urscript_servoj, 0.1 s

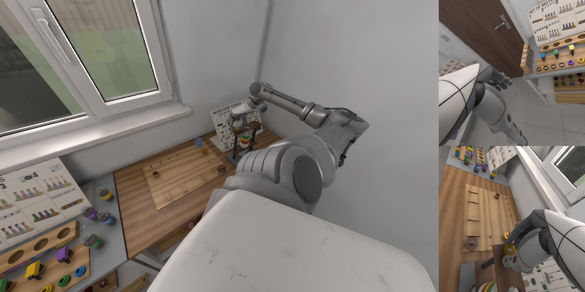R joints -49 64 50 104 104 -68 -44, 256 -712 277, -1 0 -100, 93 37 -1, 19, tips 16 32 134, 26 68 136, 7 68 135, -11 44 64. L joints -3 56 28 134 61 -96 22, 451 509 373, 0 0 -100, -100 0 0, 104, tips 9 10 133, 25 -112 135, 6 -113 135, -11 -113 131. Torso joints 811. Base. Head -66 44. Camera 85 -77 774, 29 -66 -70, -91 -40 0
servoj([-0.8625, 1.1141, 0.8810, 1.8083, 1.8078, -1.1935, -0.7759]) # right
rq_move(207) # right
set_thumb([0.016, 0.032, 0.134]) # right
set_index([0.026, 0.068, 0.136]) # right
set_middle([0.007, 0.068, 0.135]) # right
set_ring([-0.011, 0.044, 0.064]) # right
servoj([-0.0510, 0.9740, 0.4924, 2.3402, 1.0580, -1.6775, 0.3840]) # left
rq_move(0) # left
set_thumb([0.009, 0.010, 0.133]) # left
set_index([0.025, -0.112, 0.135]) # left
set_middle([0.006, -0.113, 0.135]) # left
set_ring([-0.011, -0.113, 0.131]) # left
set_torso([0.811])
set_base([0.000, 0.000, 0.0000])
set_head([-1.1545, 0.7690])

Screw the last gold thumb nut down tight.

servoj([-0.8508, 0.9722, 0.8799, 2.0074, 1.4141, -1.0894, -0.1962]) # right
rq_move(244) # right
set_thumb([0.016, 0.045, 0.131]) # right
set_index([0.025, 0.062, 0.134]) # right
set_middle([0.007, 0.064, 0.133]) # right
set_ring([-0.011, 0.045, 0.062]) # right
set_base([0.000, 0.000, -0.0002])
